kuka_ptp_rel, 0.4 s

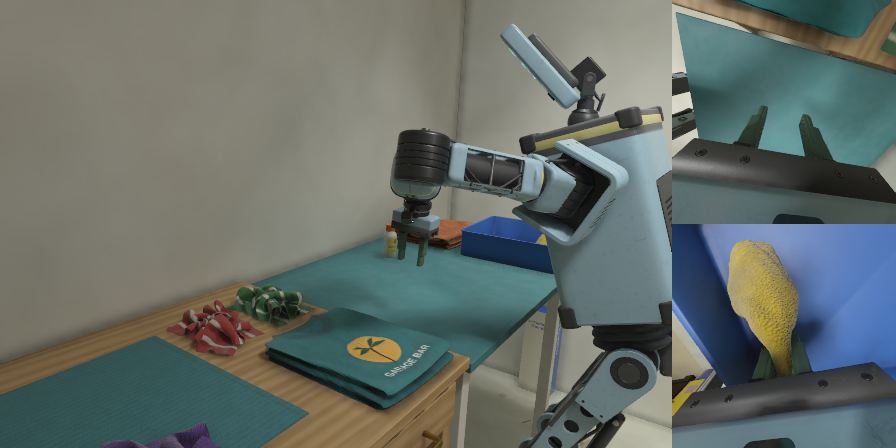R joints 128 104 -126 105 -99 77 -86, 288 -589 881, -2 0 -100, 100 0 -2, 17. L joints 135 60 -123 131 89 -69 -21, 382 259 984, 10 -5 -99, 99 1 10, 46. Torso joints 466. Base. Camera -260 1378 1381, 60 -76 -24, -78 -63 2

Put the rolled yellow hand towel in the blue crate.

R: PTP_REL {A1 -5.17, A2 -0.58, A3 -0.40, A4 -0.56, A5 0.25, A6 -1.68, A7 -0.01}
R: GRIP(8.4)
L: PTP_REL {A1 -0.12, A2 -0.03, A3 -0.06, A4 -0.04, A5 -0.07, A6 0.07, A7 0.01}
